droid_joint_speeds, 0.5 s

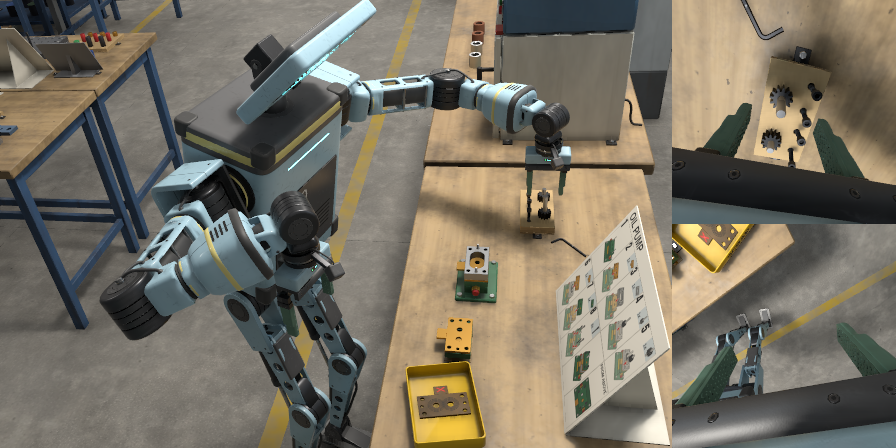R joints 119 74 -83 121 -73 108 -130, 340 -360 320, -1 0 -100, 0 -100 0, 110. L joints 86 56 -77 72 83 -88 -56, 525 462 113, 0 -1 -100, -94 -33 1, 69. Torso joints 503. Base. Camera 956 -1090 1196, -48 65 -59, 85 52 -11

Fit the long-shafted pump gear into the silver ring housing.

[0.00, 0.00, 0.00, 0.00, 0.00, 0.00, 0.00, 0.00, -0.05, -0.03, 0.00, -0.05, -0.01, 0.05, -0.01, 0.74, 0.000, 0.000, 0.000, 0.000]
